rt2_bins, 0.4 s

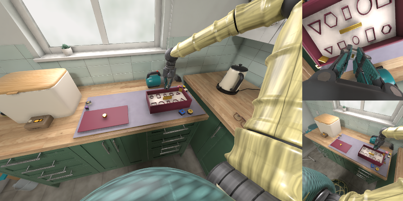R 708 -380 132, 1 0 -100, 70 71 1, 15. Base. Head -20 42. Camera 129 -30 582, 69 -26 -67, -35 -94 0

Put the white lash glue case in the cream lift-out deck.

0 94 139 129 128 128 188 235 128 128 128 128 128
